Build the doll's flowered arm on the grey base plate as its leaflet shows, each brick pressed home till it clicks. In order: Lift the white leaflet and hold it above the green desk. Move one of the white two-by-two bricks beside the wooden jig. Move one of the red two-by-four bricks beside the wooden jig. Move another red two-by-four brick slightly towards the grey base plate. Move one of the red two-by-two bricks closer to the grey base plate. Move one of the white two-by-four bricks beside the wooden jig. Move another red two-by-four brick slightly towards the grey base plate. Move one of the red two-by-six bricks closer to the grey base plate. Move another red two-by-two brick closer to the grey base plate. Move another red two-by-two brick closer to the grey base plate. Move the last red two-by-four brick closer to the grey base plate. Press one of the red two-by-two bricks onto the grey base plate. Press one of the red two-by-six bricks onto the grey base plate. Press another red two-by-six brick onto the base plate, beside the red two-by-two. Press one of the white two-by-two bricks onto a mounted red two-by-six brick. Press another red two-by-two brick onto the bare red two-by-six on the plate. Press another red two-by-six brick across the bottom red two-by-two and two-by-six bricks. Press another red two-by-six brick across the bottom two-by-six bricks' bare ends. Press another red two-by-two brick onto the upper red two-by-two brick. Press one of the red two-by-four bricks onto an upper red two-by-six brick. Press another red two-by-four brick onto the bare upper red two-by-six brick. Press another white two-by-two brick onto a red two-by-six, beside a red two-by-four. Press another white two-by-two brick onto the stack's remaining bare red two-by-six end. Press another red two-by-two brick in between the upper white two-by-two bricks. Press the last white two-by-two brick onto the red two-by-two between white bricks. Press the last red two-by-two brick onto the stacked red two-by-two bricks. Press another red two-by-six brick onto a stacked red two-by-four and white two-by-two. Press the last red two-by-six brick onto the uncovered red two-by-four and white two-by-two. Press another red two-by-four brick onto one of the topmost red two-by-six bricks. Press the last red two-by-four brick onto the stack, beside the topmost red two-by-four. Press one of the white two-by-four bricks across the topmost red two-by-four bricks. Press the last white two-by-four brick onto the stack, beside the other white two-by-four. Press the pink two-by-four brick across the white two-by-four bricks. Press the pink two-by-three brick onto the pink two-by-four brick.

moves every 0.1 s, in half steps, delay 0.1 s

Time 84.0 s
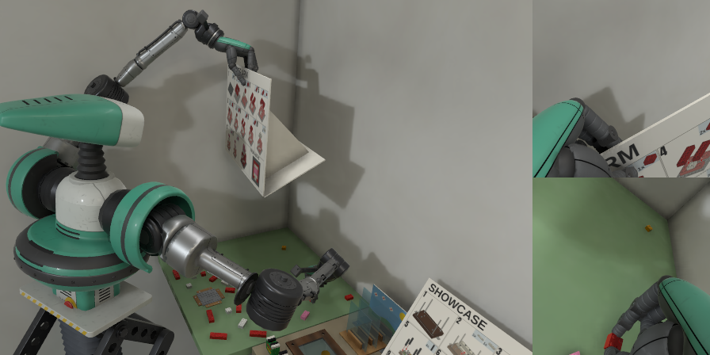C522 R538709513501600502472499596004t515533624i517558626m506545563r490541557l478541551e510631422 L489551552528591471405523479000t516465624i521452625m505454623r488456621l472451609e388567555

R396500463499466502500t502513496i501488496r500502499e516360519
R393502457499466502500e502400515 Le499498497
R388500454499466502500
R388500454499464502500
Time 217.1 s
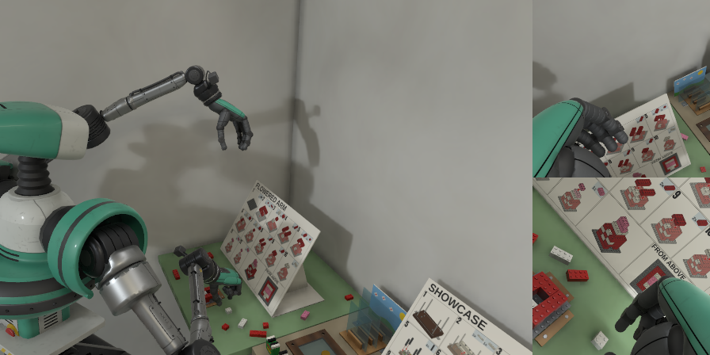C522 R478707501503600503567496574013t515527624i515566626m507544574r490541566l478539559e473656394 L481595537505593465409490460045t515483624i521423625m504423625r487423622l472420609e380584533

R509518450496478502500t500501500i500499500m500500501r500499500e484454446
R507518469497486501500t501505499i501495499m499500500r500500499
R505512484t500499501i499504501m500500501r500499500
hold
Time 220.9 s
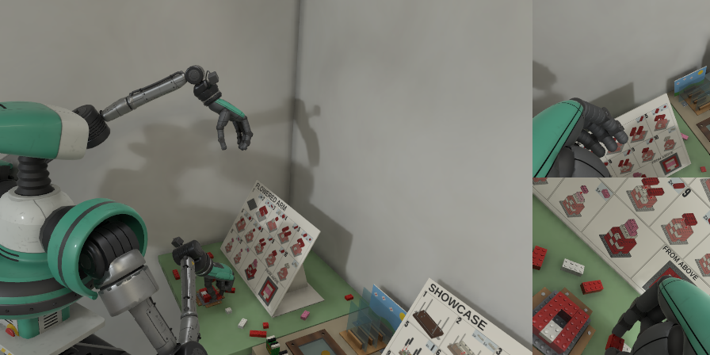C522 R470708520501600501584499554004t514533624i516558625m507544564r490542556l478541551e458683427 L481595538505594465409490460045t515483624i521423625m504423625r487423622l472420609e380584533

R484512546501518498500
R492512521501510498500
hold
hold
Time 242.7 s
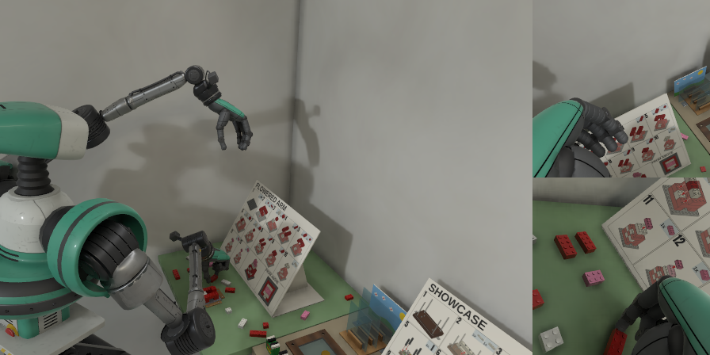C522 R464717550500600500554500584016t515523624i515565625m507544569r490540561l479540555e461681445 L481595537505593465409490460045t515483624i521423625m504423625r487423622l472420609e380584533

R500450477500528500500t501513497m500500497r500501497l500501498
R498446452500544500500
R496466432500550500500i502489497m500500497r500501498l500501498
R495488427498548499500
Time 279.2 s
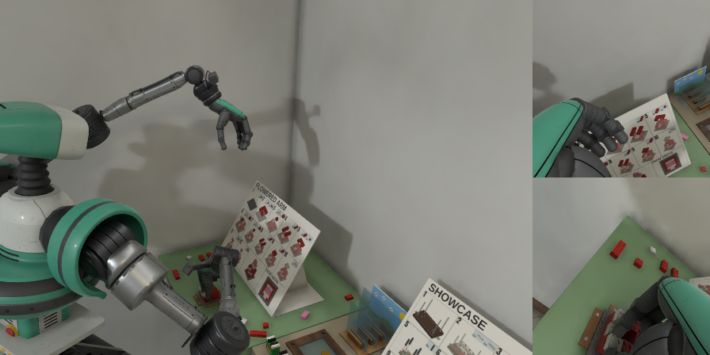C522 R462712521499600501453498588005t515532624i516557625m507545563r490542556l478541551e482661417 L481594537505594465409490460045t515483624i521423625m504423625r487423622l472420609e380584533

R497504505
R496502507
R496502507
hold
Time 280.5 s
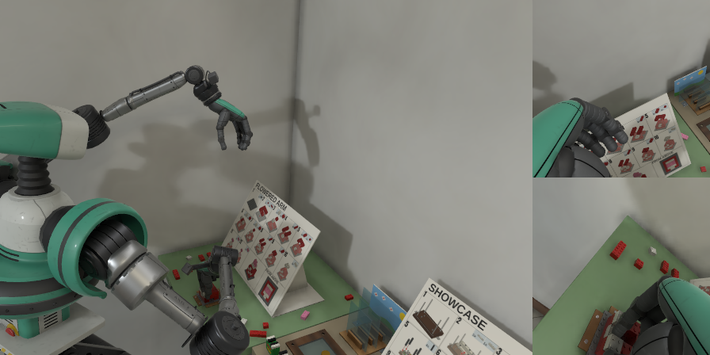C522 R462712521499600501453498588009t515528625i516559625m507545563r490542556l478541551e481661417 L481595538505593465409490460045t515483624i521423625m504423625r487423622l472420609e380584533

R500478500t500496500i499507500m500498503r500499502l500500502
R499470502t500499500m500498505r500499506l500499503
R495470509507500504500m500499508r500499505
R491476515514500508500l501498505
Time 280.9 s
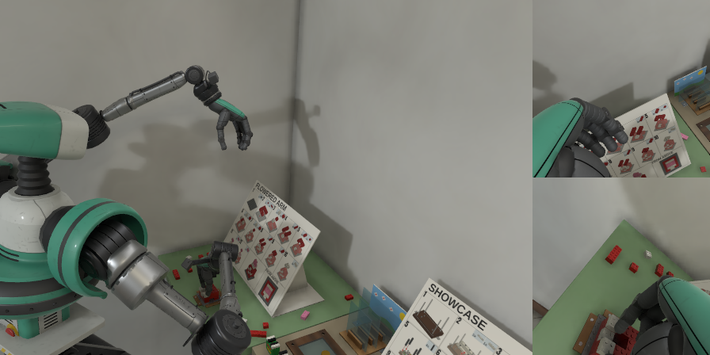C522 R461706522498600503453496588014t515526625i515566625m507543568r490540561l478541554e482660417 L481595537505593465409490460045t515483624i521423625m504423625r487423622l472420609e380584533

R492484514515500509500i500501501m500500504r500501504l500500503
R496490511514500508500m500500502l500500503
R497496505m500500502r500500502l500500502
Rr500500502
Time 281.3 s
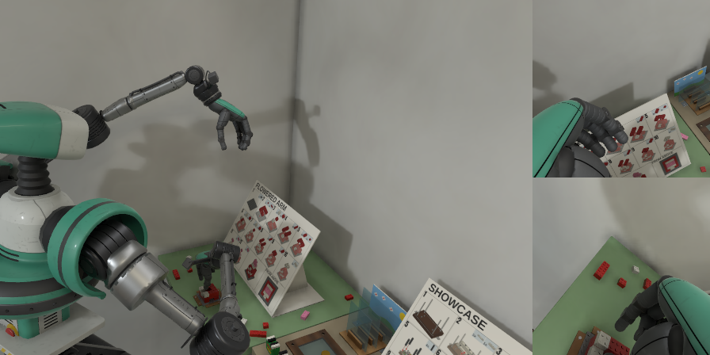C522 R460704525493599512453486587014t515526625i515567626m507543572r490541564l478540558e482660416 L481595537505594465409490460045t515483624i521423625m504423625r487423622l472420609e380584533

Rm499501502r500499501
Rr500499501l501500501
R500502500503500499500
R501512498
R500522496
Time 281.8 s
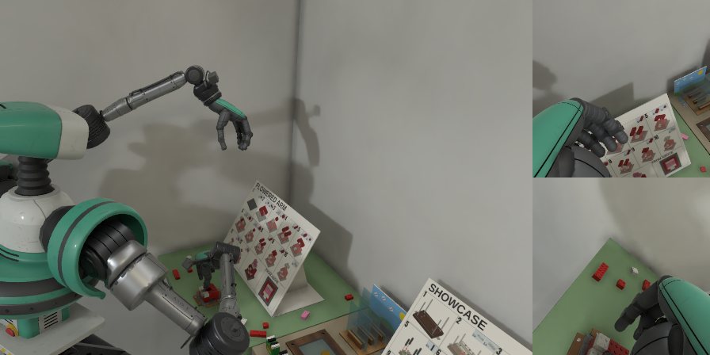C522 R460705525493599513453485587014t515526625i515567626m506544574r490540566l479540559e481660415 L481595537505593465409490460045t515483624i521423625m504423625r487423622l472420609e380584533

R499526497
R497526501
R497524501
R497530501
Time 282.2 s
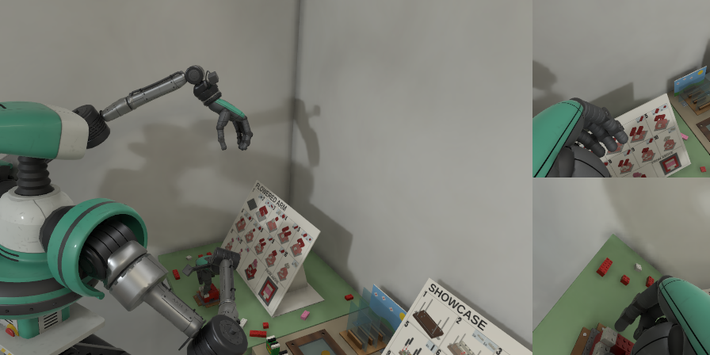C522 R460708524493599514453485587014t516526624i515567626m506544574r490540566l479540559e480661415 L481594537505594465409490460045t515483624i521423625m504423625r487423622l472420609e380584533

R497532501500500500500t499500500
R497528501
R497510501
R499492502t500499501
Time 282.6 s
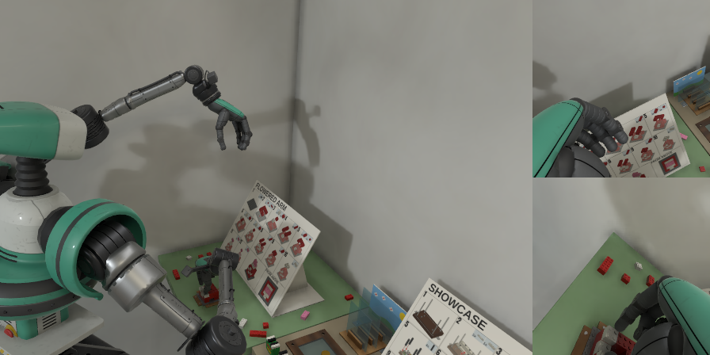C522 R460709524494599513453486587012t515528623i515567626m506544574r490540566l479540559e481661415 L481594537505594465409490460045t515483624i521423625m504423625r487423622l472420609e380584533

R499490506
R497496510t500499501
R496514507
R495528504
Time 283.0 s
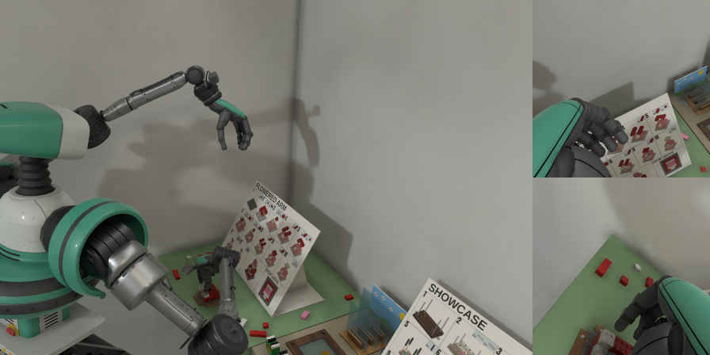C522 R459708526493599513453485587014t515526625i515567626m506544574r490540566l479540559e480662416 L481595538505593465409490460045t515483624i521423625m504423625r487423622l472420609e380584533

R497528501
R500524500t501501500
R502508501t502500500
R502492501
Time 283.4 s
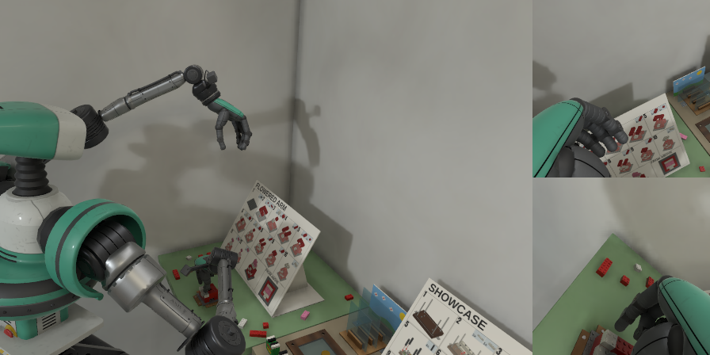C522 R459709525494599514453485587012t514528624i515567626m506544574r490540566l479540559e480662416 L480594537505594465409490460045t515483624i521423625m504423625r487423622l472420609e380584533

R502490497
R503496490t501499500
R501516491t500499500
R497530498
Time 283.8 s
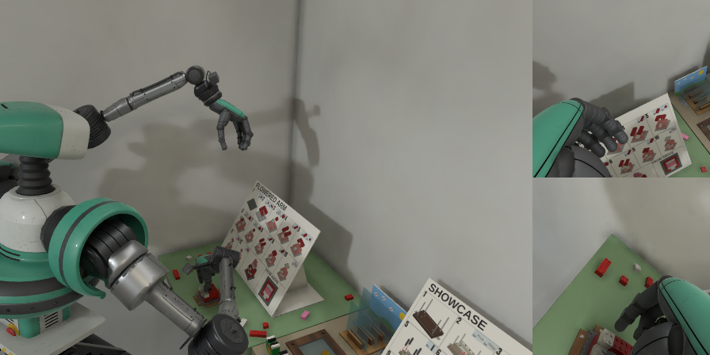C522 R460708525493599514453485587013t515527624i515567626m506544574r490540566l479540559e480661415 L481595538505593465409490460045t515483624i521423625m504423625r487423622l472420609e380584533

R497528501
R497526501
R499508502t500498502
R500488500
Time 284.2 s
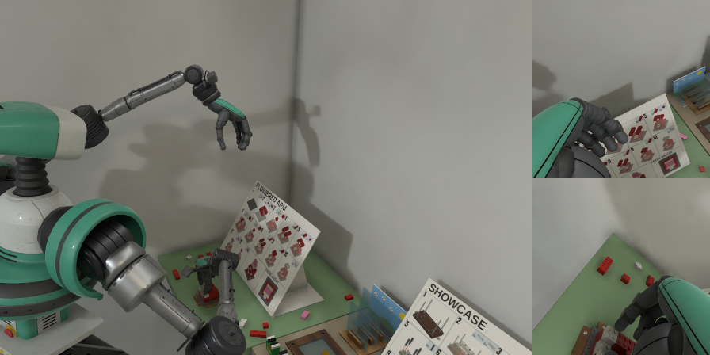C522 R460709524494599513453485587012t515528623i515567626m506544574r490540566l479540559e480661415 L481594537505594465409490460045t515483624i521423625m504423625r487423622l472420609e380584533

R499476502t501497502
R499470502499500502500
R498480499499500502500t500500499
R500490500t500501499
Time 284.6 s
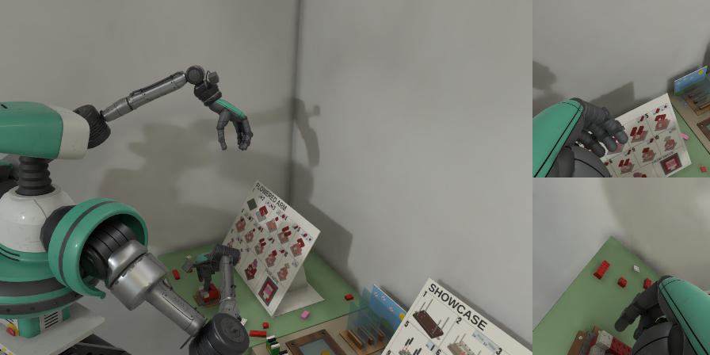C522 R460704525493599512453486587015t515526625i515567626m506544574r490540566l479540559e482660415 L481595538505593465409490460045t515483624i521423625m504423625r487423622l472420609e380584533

hold
hold
R514494492498504499500t500502500i500498499
R530488481498508499500t500504499i500493498m500500499
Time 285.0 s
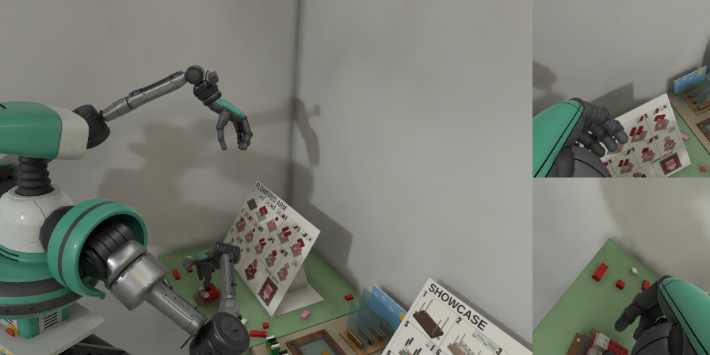C522 R460704525493599513454485587014t515527624i515567626m506544574r490540566l479540559e482659415 L481595538505594465409490460045t515483624i521423625m504423625r487423622l472420609e380584533

R558494462497512498500t500502500i500498500m501500500
R580504448494516499500t500504499i500495499
R595512438492518498500t501510497i502490497m500500497r500500497l500500498
R602516435492520498500t500499500i500502500m499500500r499500500l500499500
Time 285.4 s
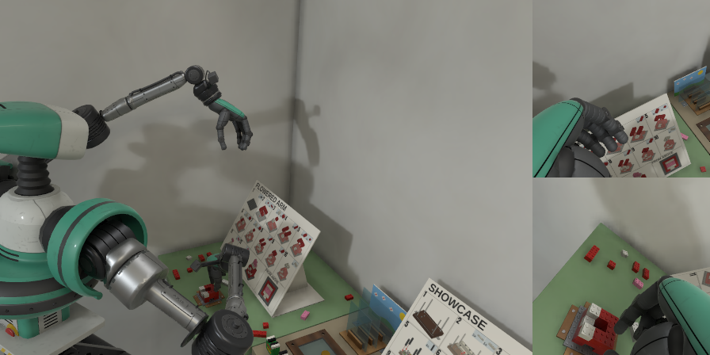C522 R474703516495599510463489592007t515531624i516561625m507544574r490540566l479540559e485648405 L481594537505593465409490460045t515483624i521423625m504423625r487423622l472420609e380584533

R605518435492522498500r500500501
R605518435492522498500t499494502i498508502m500500502
R597518439492520498500e509432485
R583520447492516498500e496480484
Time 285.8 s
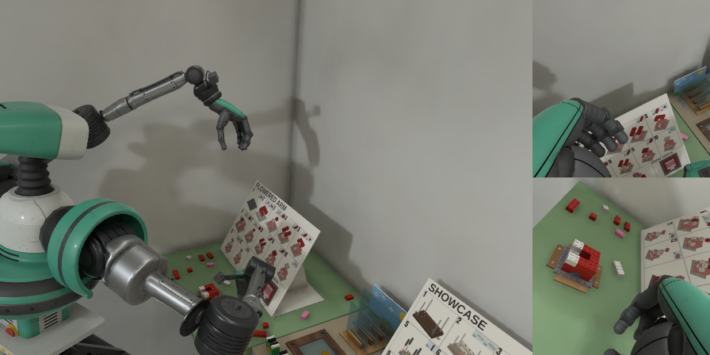C522 R496706502498600506477494597010t515529624i515564625m506544574r490540566l479539559e487631399 L481594537505593465409490460045t515483624i521423625m504423625r487423622l472420609e380584533

R558522462495512497500
R534522478497508498500
R515514490497504498500
hold
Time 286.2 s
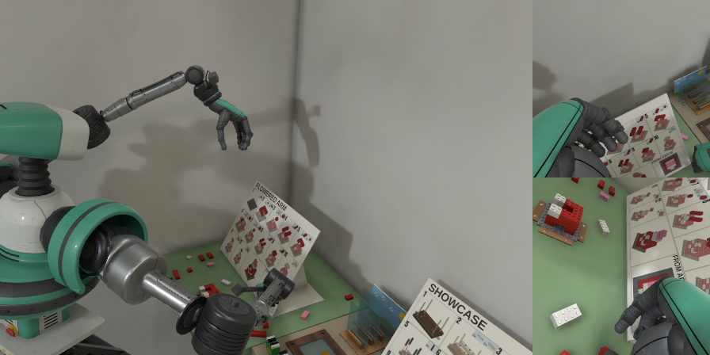C522 R507711495499600503485497599011t515529624i515565625m506544574r490540566l479539559e486633397 L481595537505594465409490460045t515483624i521423625m504423625r487423622l472420609e381584533

hold
hold
R502510501
R504522500500498500500
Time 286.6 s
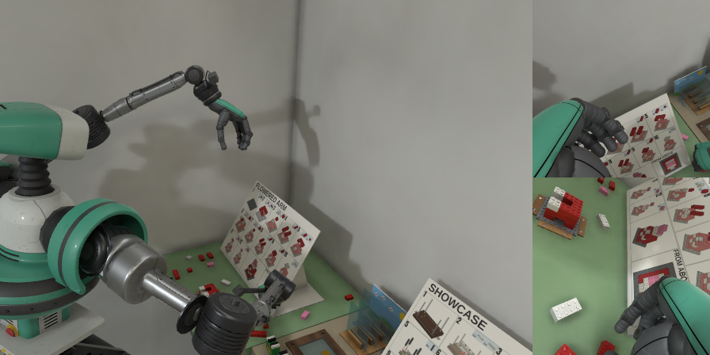C522 R507711495500600502485498599011t515529624i515565625m506544574r490540566l479539559e486634397 L481594537505594465409490460045t515483624i521423625m504423625r487423622l472420609e381584533

R504526500
R500524500
R497518501
R499510502
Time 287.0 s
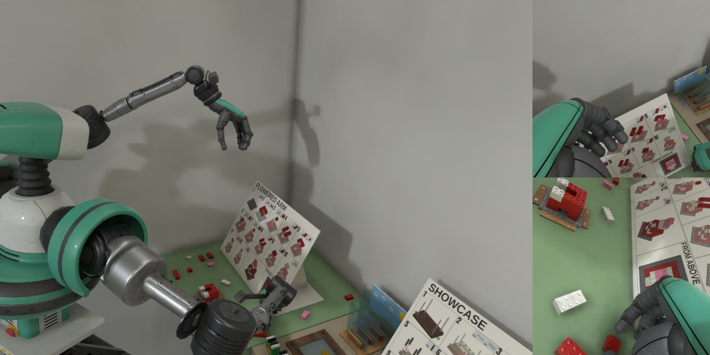C522 R508717494500600502484498599011t515529624i515565625m506544574r490540566l479539559e485639398 L481595537505594465409490460045t515483624i521423625m504423625r487423622l472420609e381584533

hold
hold
hold
R499504497t500506500i501495500
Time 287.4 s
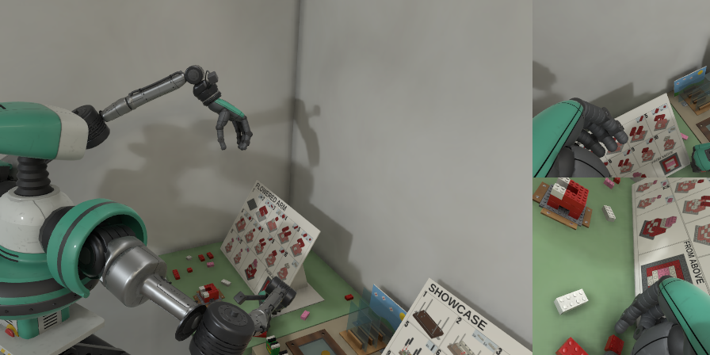C522 R508717495500600502484498599011t515528624i515565625m506544574r490540566l479539559e485639398 L481594537505594465409490460045t515483624i521423625m504423625r487423622l472420609e381584533

R498502496
Rt500506500
Rt500506500i500495500
Rt501504499i500497499
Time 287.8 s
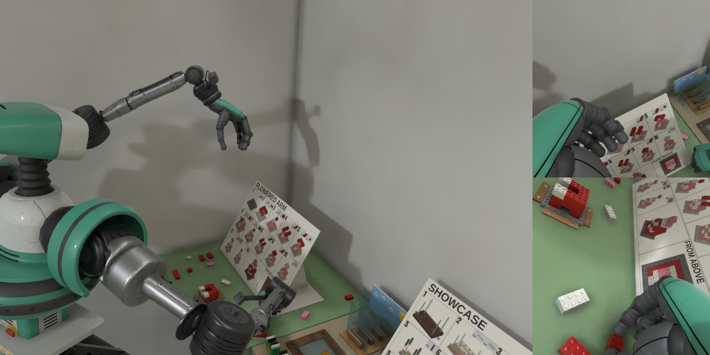C522 R508717494500600502484498599006t515532625i516561626m506544574r490540566l479539559e485638398 L481595537505594465409490460045t515483624i521423625m504423625r487423622l472420609e381584533

Rt501508497i501493497m500500498r500501498l500501499
Rt502512496i502490496m500500497r500500497l501500497
Rt501512496m500500497l501500497
Rm500500497r500500497l501500497
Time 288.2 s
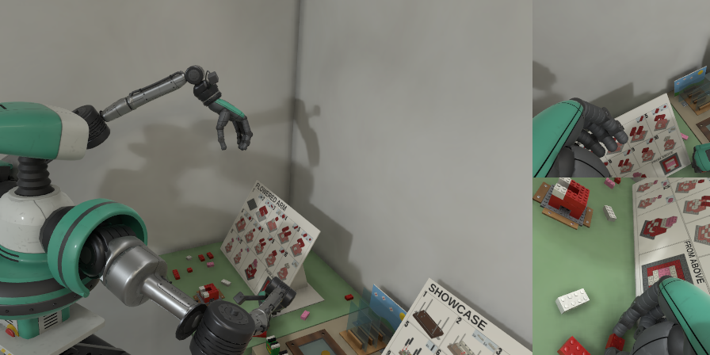C522 R508717494500600502484498599004t515533624i516559625m506544572r491540564l479539557e485639398 L481595537505594465409490460045t515483624i521423625m504423625r487423622l472420609e381584533

Rm500500497r500500497l500500497
R498498499500502500500i501490497m500500497
R497482493497504501500m500500497r499500497l500500498
R492468490497506501500
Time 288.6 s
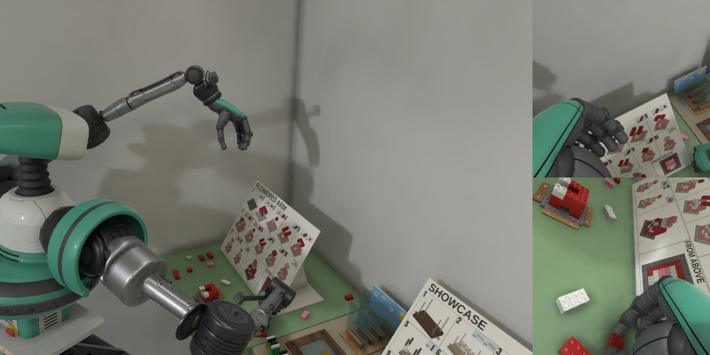C522 R507716494500600501485499599003t515534624i516560625m506544568r491540560l479539554e485636398 L481595537505594465409490460045t515483624i521423625m504423625r487423622l472420609e381584533

R481470489498510499500m500500497r500501497l500501498
R473482484498512499500e481498470
R475486480498514499500m500500497r500501498e466526459
R477486479500514500500e464530462
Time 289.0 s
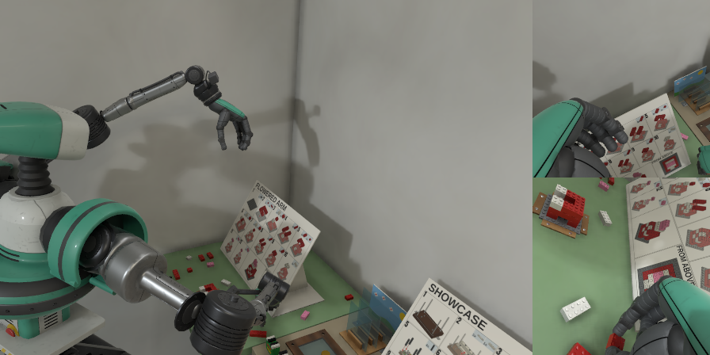C522 R503711491501600500492500600003t515534624i516559625m507544565r490541557l479540552e482633392 L481595538505593465409490460045t515483624i521423625m504423625r487423622l472420609e380584533

R476488481500514500500m500501498r499501499l500501499
R474488482498516499500
R452492483498530499500
R428496487497546501500r500502499l500501500
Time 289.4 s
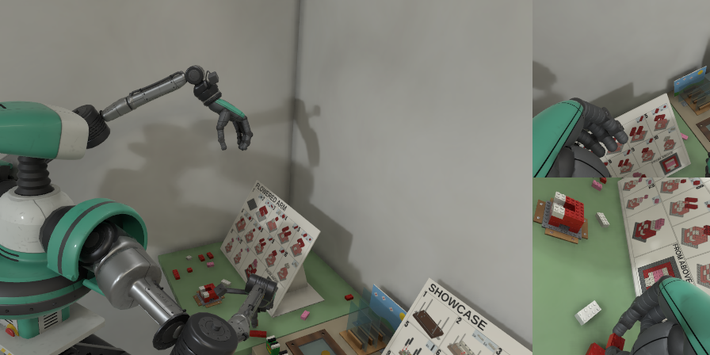C522 R498709488501600500505500600004t514534624i516560625m507545563r490541556l478541551e474639384 L481595537505593465409490460045t515483624i521423625m504423625r487423622l472420609e380584533

R424492517499552502500e467550492
R435488557501550503500
R447488576501548503500
R455490575502546501500e516578575
